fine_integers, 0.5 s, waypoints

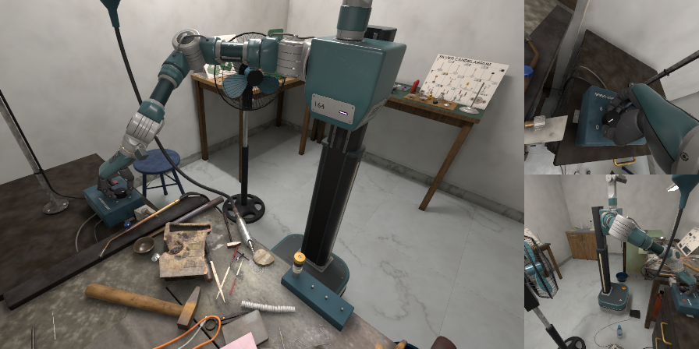R 583 -390 835, 0 1 -100, 93 -36 -1, 27, tips 15 27 124, 21 68 125, 4 70 125, -13 65 122, -28 67 109. Base. Camera 765 334 1371, -62 -53 -58, -67 74 5
58335,-39050,83459,-25842,-17751,6,2674,1525,2729,12372,2093,6781,12502,406,7025,12510,-1268,6494,12195,-2801,6678,10911,0,0,0

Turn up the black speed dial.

58596,-39325,83472,-30888,-5775,-9,1163,1558,4229,11976,2100,5989,12309,425,6606,12375,-1270,6487,12198,-2794,6661,10908,13,10,-6
